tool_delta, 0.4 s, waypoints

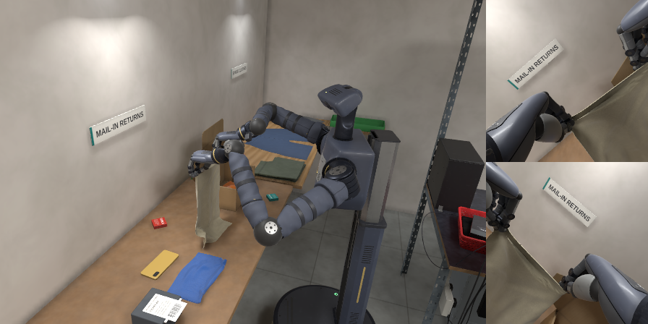R -97 610 1431, -39 92 5, -91 -39 12, 0, tips 14 50 124, 23 49 125, 2 49 126, -12 46 122, -28 49 110. L -163 610 1245, -34 92 18, 81 39 -43, 0, tips 13 -46 123, 21 -50 126, 2 -47 125, -12 -47 122, -28 -49 109. Base. Camera 1742, 1 41 91, 100 -3 0

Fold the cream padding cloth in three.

R496505531502500500501t506529485i496482491m504489494l500501500 L497495532498500499500t506474486i498519491m502507496r500500500l500500500
